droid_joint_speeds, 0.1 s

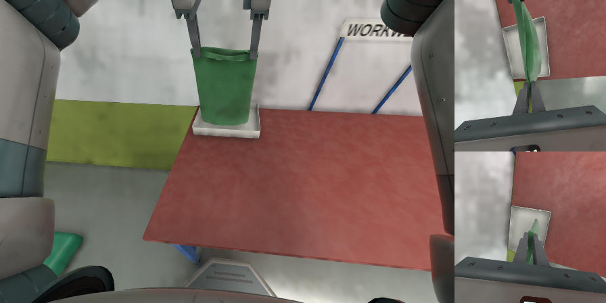R joints 123 4 -108 50 -65 90 -47, 760 -32 364, 24 0 -97, -97 1 -24, 12. L joints 118 20 -94 60 101 -97 -51, 762 168 363, 24 0 -97, -97 1 -24, 7. Torso joints 596. Base. Head 5 47. Camera 136 7 520, 68 6 -73, 8 -100 0

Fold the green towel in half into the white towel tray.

[-0.07, 0.06, -0.02, 0.15, -0.05, -0.11, 0.07, 0.95, -0.09, 0.05, 0.00, 0.13, -0.05, 0.08, 0.07, 0.96, 0.000, 0.000, 0.000, 0.00, 0.00, 0.00]
